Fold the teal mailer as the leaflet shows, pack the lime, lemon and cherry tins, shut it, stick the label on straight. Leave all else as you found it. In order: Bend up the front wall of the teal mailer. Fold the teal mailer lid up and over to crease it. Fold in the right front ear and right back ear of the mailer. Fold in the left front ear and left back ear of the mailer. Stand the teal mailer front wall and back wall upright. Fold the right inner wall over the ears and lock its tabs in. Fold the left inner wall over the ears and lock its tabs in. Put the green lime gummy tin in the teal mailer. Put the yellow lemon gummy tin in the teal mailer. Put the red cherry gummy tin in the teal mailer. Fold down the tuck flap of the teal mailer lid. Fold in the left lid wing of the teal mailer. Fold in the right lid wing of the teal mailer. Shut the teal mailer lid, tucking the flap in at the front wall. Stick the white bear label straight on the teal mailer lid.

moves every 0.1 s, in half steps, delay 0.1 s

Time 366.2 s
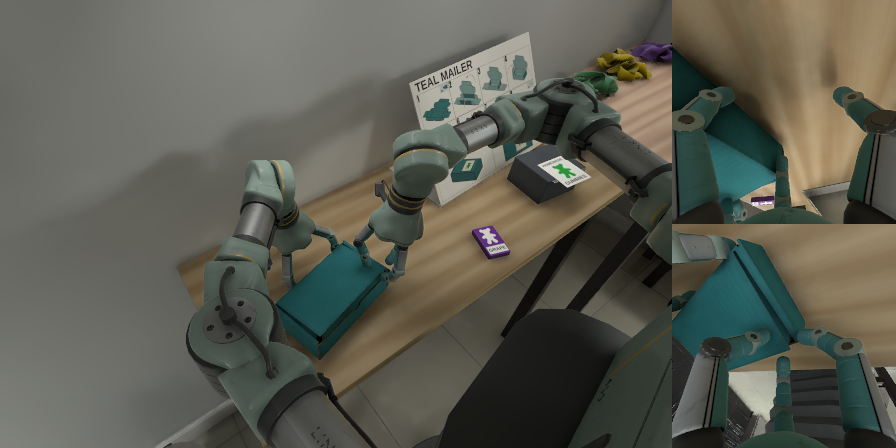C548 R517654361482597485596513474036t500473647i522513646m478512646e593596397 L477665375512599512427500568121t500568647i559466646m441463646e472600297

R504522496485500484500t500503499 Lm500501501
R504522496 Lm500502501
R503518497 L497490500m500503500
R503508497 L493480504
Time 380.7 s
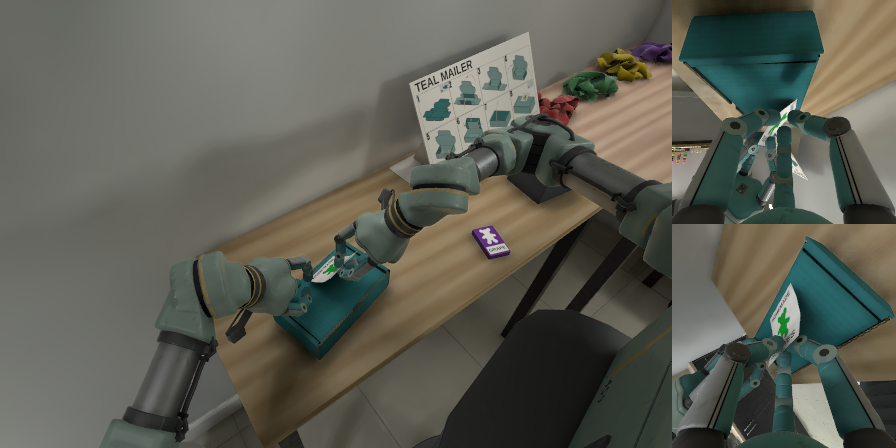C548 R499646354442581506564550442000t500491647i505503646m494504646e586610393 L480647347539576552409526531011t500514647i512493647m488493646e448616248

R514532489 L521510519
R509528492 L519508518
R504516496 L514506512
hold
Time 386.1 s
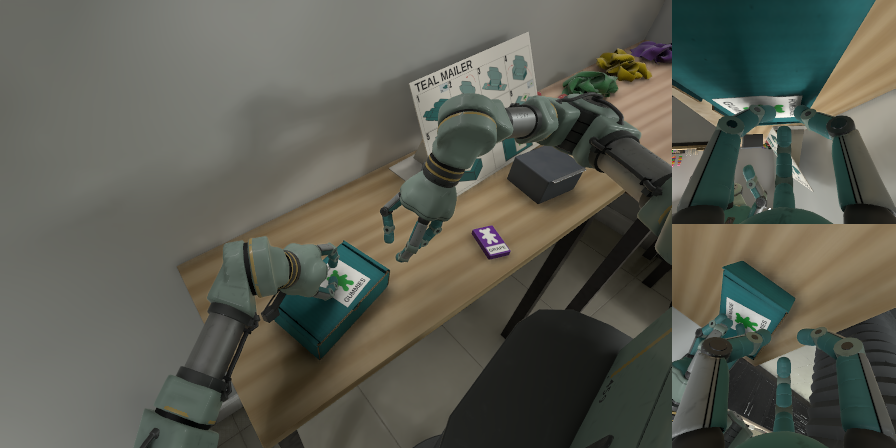C548 R526639363469593483574512434035t500474647i522513646m478513646e606604398 L491653359539576552409526531025t500524650i520490650m488493646e453621260

R543470572485500484500 L502458496t500492497i495502498
R527482540 Lt500489496i490503496
Li490503497
Li494502498
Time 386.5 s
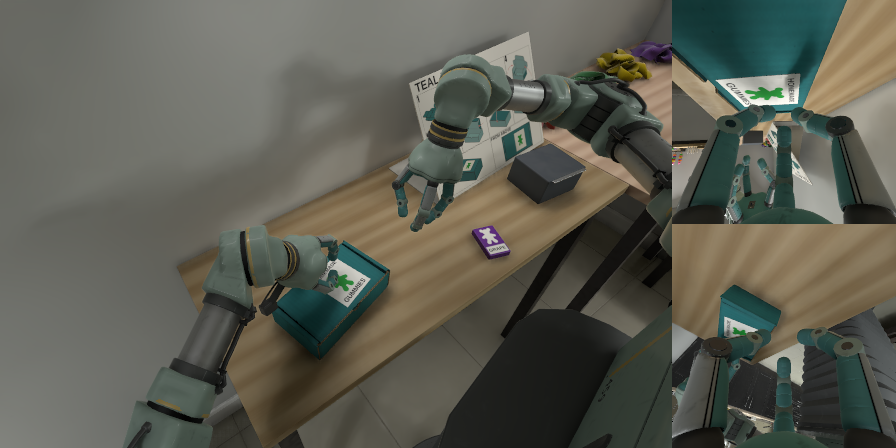C548 R533635374477594475575501434035t500474647i522513646m478513646e613599398 L491648358539576552409526531017t500517648i516491648m488493646e452618261

hold
Lt500499500
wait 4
R499498496
hold
hold
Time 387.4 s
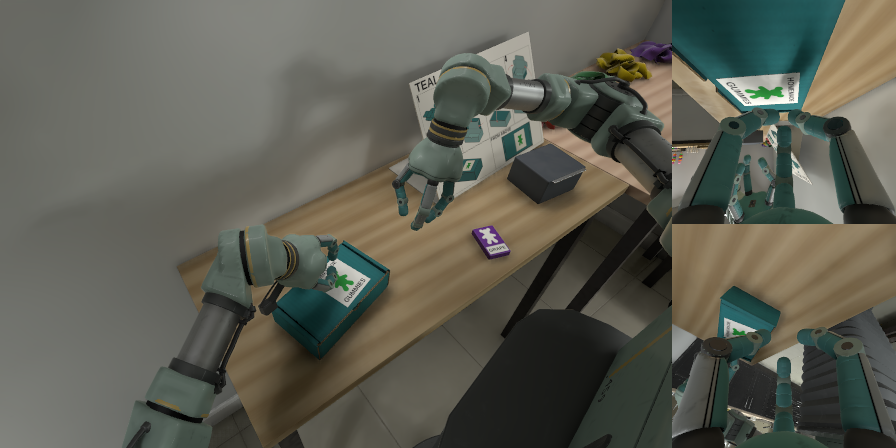C548 R533635375477594475575500434035t500474647i522513646m478513646e614598398 L491647358539576552409526531013t500514647i513493647m488493646e452617261

hold
L535494505t500504500i503498500m497498500
L563494512500502500500t500513500i510494500m489494500
L574510518t500520500i517490500m483490500
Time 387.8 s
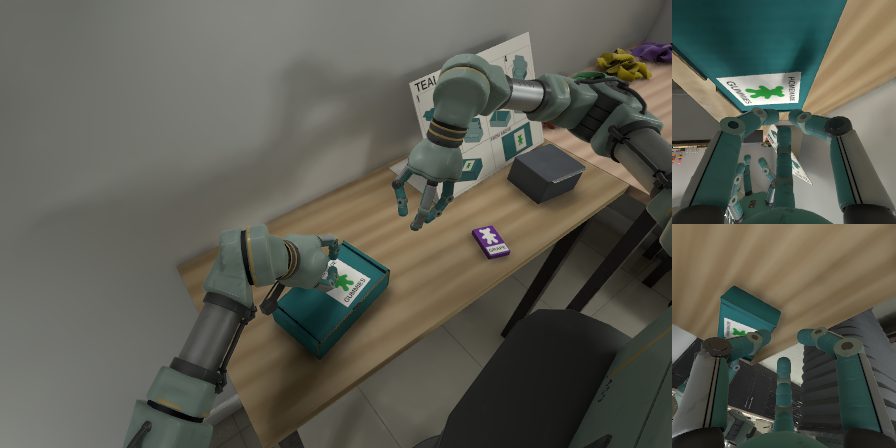C548 R533635374477594475575500434035t500474647i522513646m478513646e613598398 L492647359539576552409526531017t500516647i514492647m486492646e452617261

L560528517t500516500m485491500
L535544511
L517544503i504498500
L504532499i502499500
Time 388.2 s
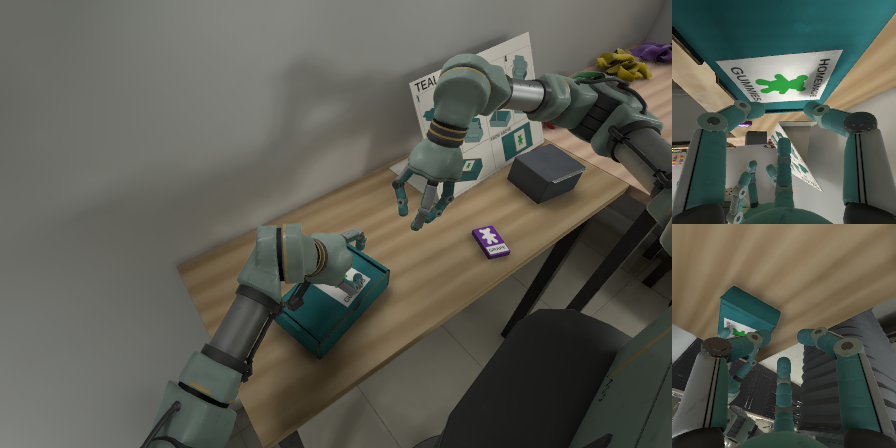C548 R533635375477594475575500434035t500474647i522513646m478513646e613598398 L502652362540576551409526532053t500535647i529483647m470483646e455620266

L502516496
L502500496t500501500
R500498497 L502488496
L499472496t500502500i503500500
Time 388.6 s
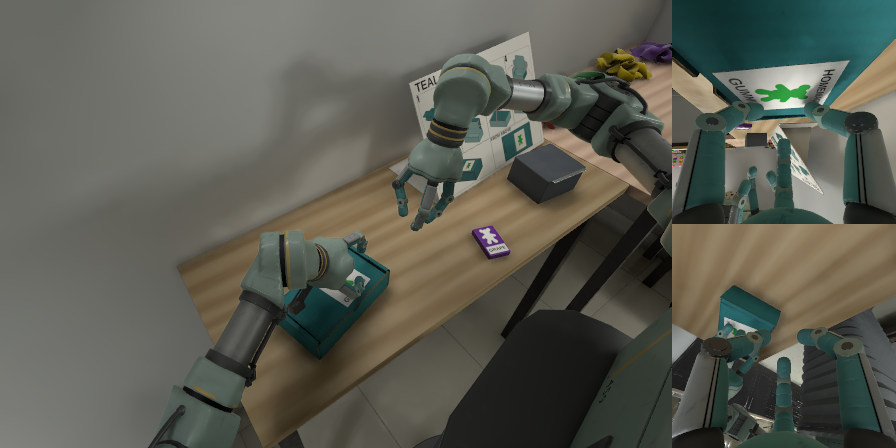C548 R533635374477594475575500434035t500474647i522513646m478513646e613598398 L502653362540576552409526532053t500534646i528482646m469482646e456622266

L495458491i504500500
L481458477i501500500
L466470458
L456496448t500499500
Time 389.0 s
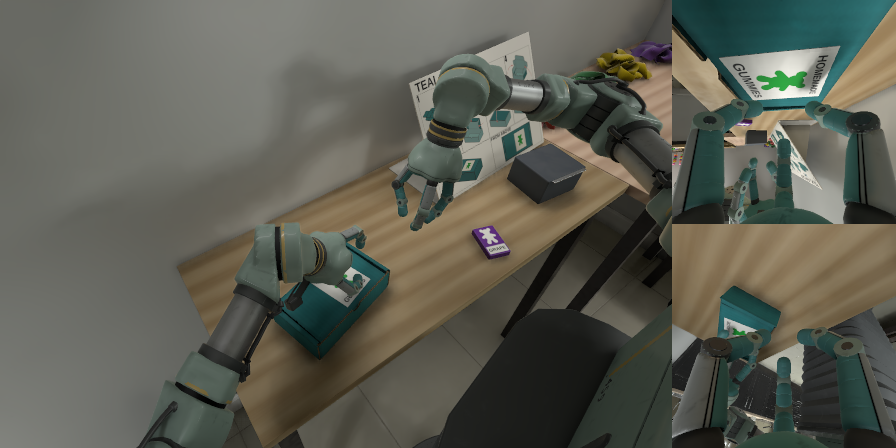C548 R533635374477594475575500434035t500474647i522513646m478513646e613598398 L501649361540576551409526532056t500536646i531482646m469482646e455619266

L456518448
L469538461
L484542477
L493534490
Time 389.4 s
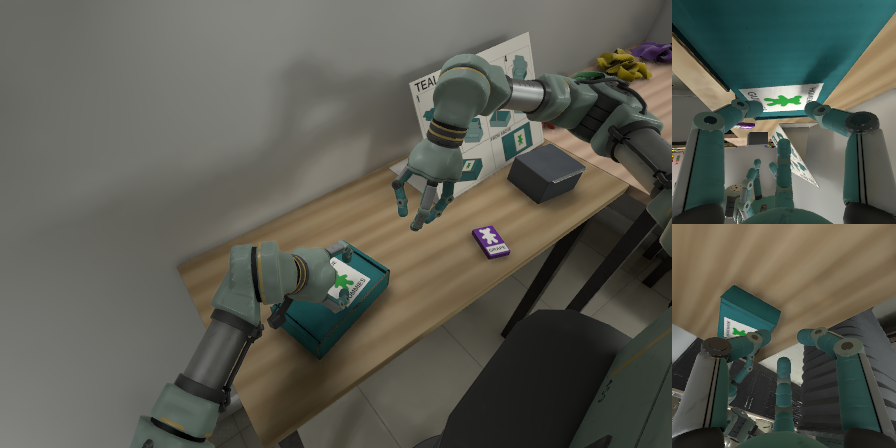C548 R533635374477594475575500434035t500474647i522513646m478513646e613598398 L494651353540576551409526532055t500535646i531482646m469482646e452620257

L499516496
L500500497t500501500
L502486496
L500466497t500502501
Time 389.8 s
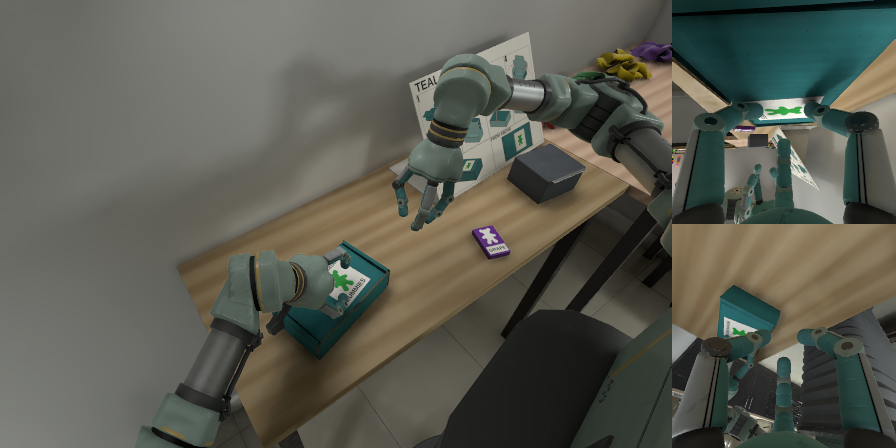C548 R533635374477594475575500434035t500474647i522513646m478513646e613598398 L494653353540576552409526532053t500534646i529482646m469482646e452622256

L496444490i503501501
L481424468i501500500
L462416439t500499500
L446418408
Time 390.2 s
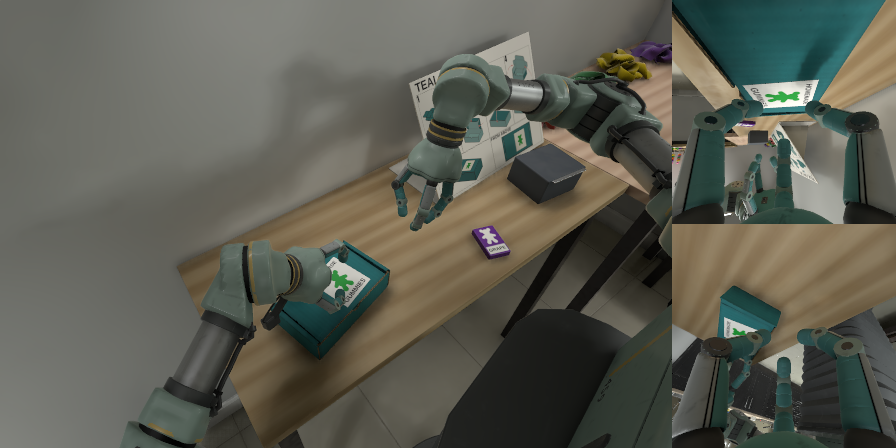C548 R533635374477594475575500434035t500474647i522513646m478513646e613598398 L492646351540576551409526532056t500536647i531483647m469482646e450618255

L434426386
L429440375
L432454375
L450470407
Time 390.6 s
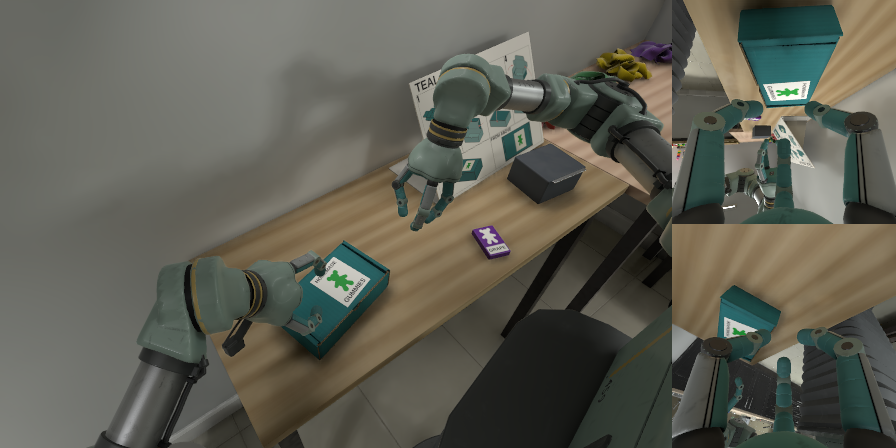C548 R533635374477594475575500434035t500474647i522513646m478513646e613598398 L483636337539576552409526531055t500535647i531483646m469482646e445611240

hold
hold
hold
hold
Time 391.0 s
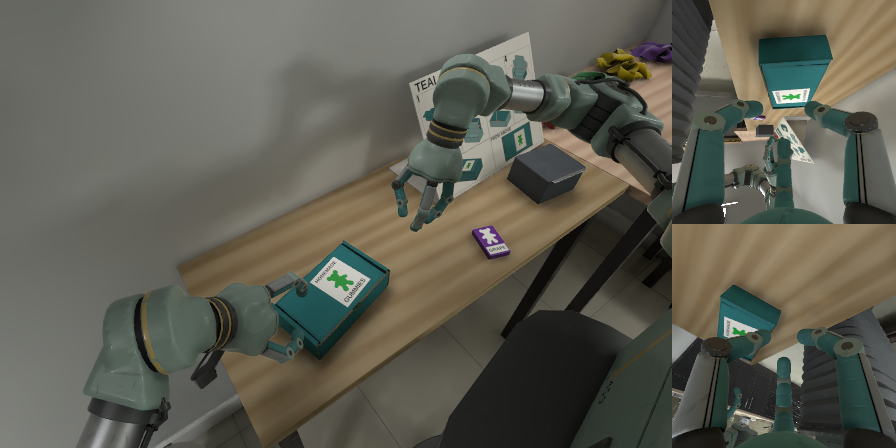C548 R533635374477594475575500434035t500474647i522513646m478513646e613598398 L477632325540576552409526532055t500535647i531483646m469482646e444609228

hold
hold
R520484498t500495500i504502500m496502500 L502484479t500504499i503498500m497498500
R538472500t500487500i511506500m489507500 L504472461t500513499i510494500m489494500
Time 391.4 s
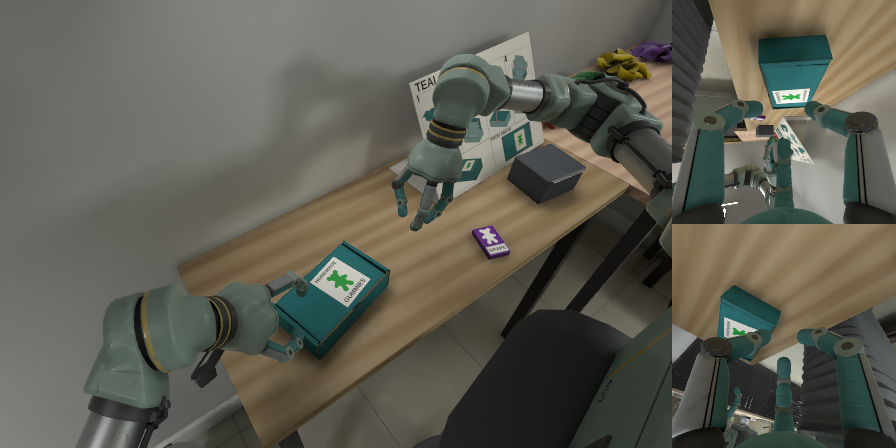C548 R533635374477594475575500434036t500474647i523513646m478513646e613598398 L477632325540576551409526532055t500535647i531482646m469482646e444608228

R554460502t500480500i518510500m482510500 L503460445t500520500i517490500m483490500
R561456500t500476500i522513500m478513500 L506456439t500524500i522487500m478487500
R564454500t500475500i523514500m477513500 L505454438t500524500i523486500m477487500
R559458502t500474500i523514500m476514500 L505456441t500519500i517490500m482490500
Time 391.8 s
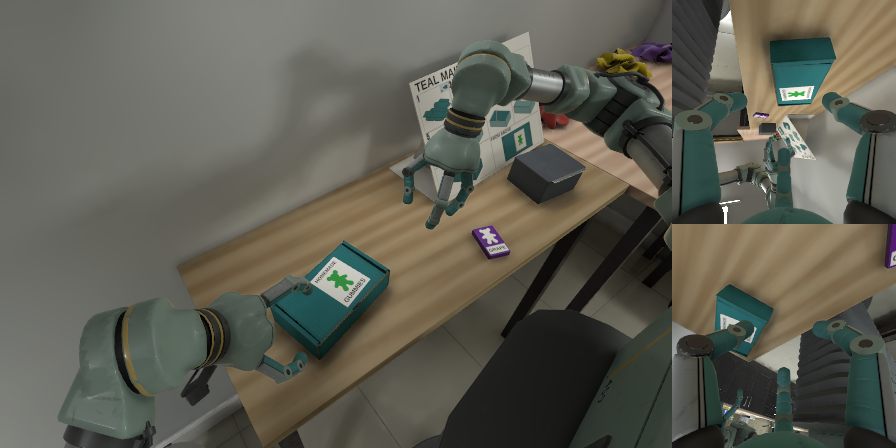C548 R540629374477594475575501433083t500449647i543525647m457525647e619596398 L477627317540576551409526532103t500560647i551471647m449471647e444606222

R542468501t500482500i518510500m482511500 L503468456
R525480501t500488499i511506499m489506499 Lt500505500
Lt500501500
R504496499
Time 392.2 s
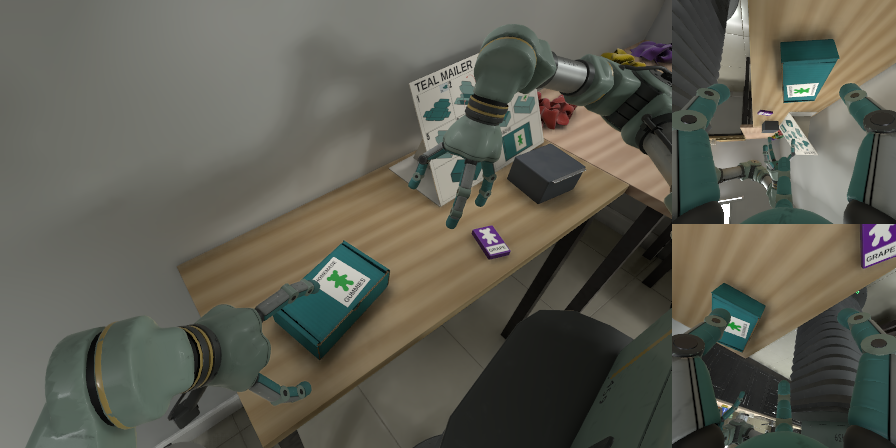C548 R547625375477594475575501434131t500426647i564537647m436537647e626593397 L478622311540576551409526532133t500575647i564463647m435463647e445603216

Rt500499500
Rt500501500
Rt500501500
hold
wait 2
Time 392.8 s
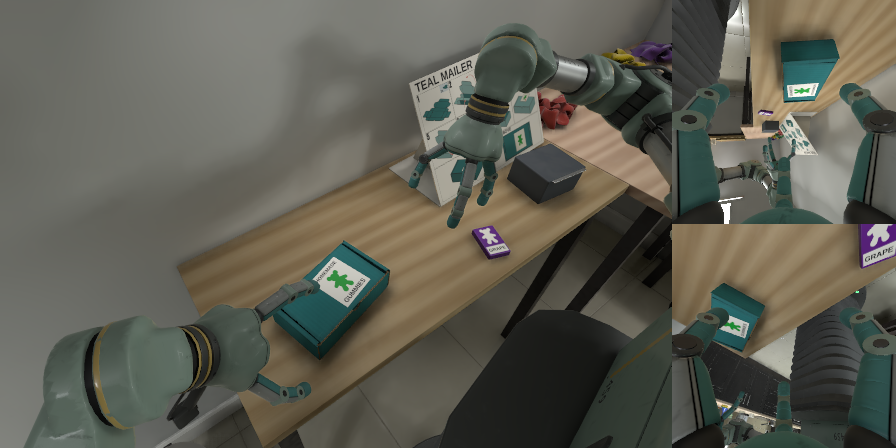C548 R547625375477594475575500434133t500426646i565537646m435537647e626593397 L478623311540576551409526532133t500575647i564463647m435463647e445603216

hold
R503498500
hold
hold
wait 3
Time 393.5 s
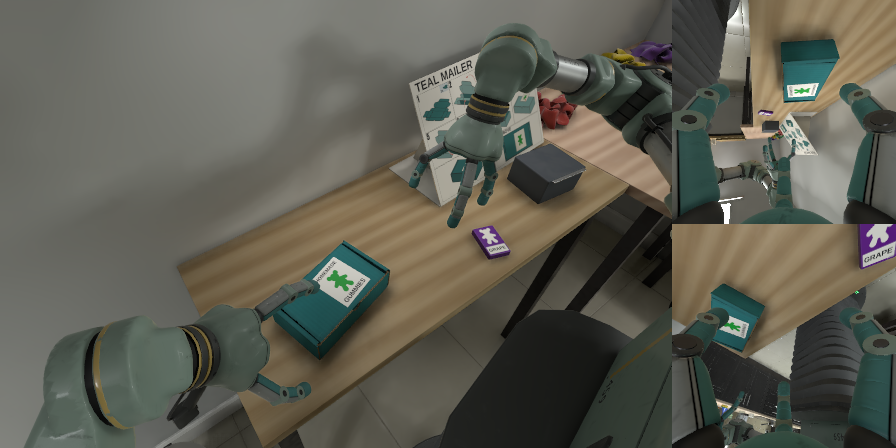C548 R547625375477594475575500434133t500426646i565537646m435537647e626593397 L478623311540576551409526532133t500575647i564463647m435463647e445603216

hold
hold
hold
hold
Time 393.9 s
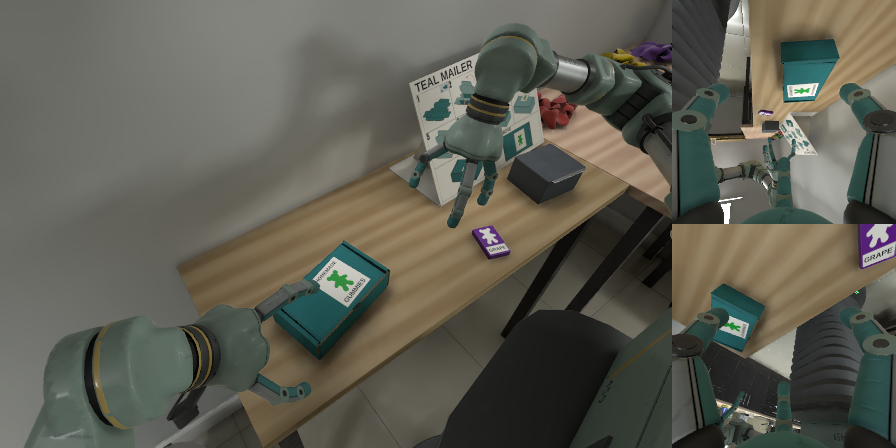C548 R547625375477594475575500434133t500426646i565537646m435537647e626593397 L478623311540576551409526532133t500575647i564463647m435463647e445603216

done
